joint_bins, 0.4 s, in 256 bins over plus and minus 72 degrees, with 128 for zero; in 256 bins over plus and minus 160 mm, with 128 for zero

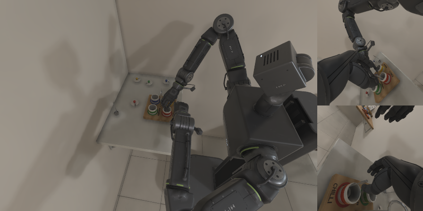R joints -24 136 6 137 113 2 -23, 411 -170 130, 25 4 -97, 40 90 14, 34, tips 13 16 104, 17 63 105, 3 63 105, -10 63 102, -23 65 92. L joints 94 43 -80 132 95 -39 -7, 347 -45 230, 16 -36 -92, 13 93 -34, 33, tips 13 -17 104, 18 -62 105, 3 -62 106, -10 -62 102, -23 -64 91. Torso joints 699. Camera 387 398 804, 9 -64 -77, -99 -15 1

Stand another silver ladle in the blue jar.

163 112 88 135 135 132 127 106 128 128 128 128 128 128 128 128 128 128 128 128 128 128 128 128 128 128 128 128 128 128 105 128 128 128 128 128 128 128 128 128 128 128 128 128 128 128 127
